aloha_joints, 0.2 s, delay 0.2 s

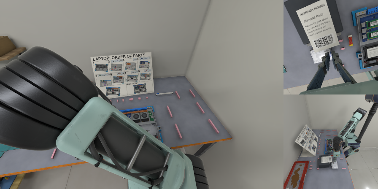R joints -75 36 -27 90 19 57 42, 336 448 853, 1 1 -100, 0 -100 -1, 11. Torso joints 244. Base. Camera 1 123 1384, 71 -10 -69, -14 -99 0
[-1.306, 0.637, -0.478, 1.571, 0.332, 0.998, 0.736, 0.08, 0.244, 0.000, 0.000, 0.000]

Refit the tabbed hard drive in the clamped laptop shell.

[-1.300, 0.651, -0.470, 1.579, 0.338, 0.977, 0.730, 0.08, 0.244, 0.000, 0.000, 0.000]
